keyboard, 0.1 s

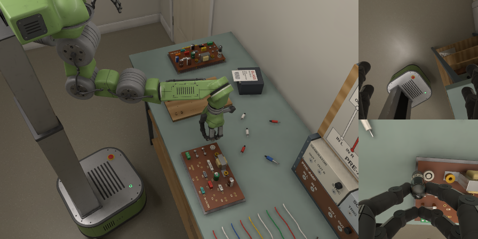R 114 1023 759, -8 100 -3, 41 1 -91, 15, tips 19 -15 146, 18 16 146, -18 6 142, -18 -6 142. L -399 934 1537, 0 100 0, 100 0 -1, 126, tips 18 74 147, 18 -74 147, -18 -74 147, -18 74 147. Base. Camera 1124, -1 77 63, 100 1 0

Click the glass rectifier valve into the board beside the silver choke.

R> d1 f2 s5 e1 x14
